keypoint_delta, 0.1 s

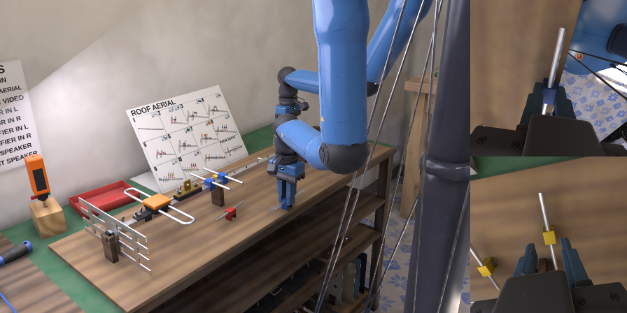R 176 578 1582, 1 100 0, 69 -1 72, 36. L 125 622 1158, 0 100 0, 73 0 -69, 19. Base. Camera 666, -2 38 92, 100 4 0

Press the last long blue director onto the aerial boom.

R500500500 L495488502488500515514501487 B500500500
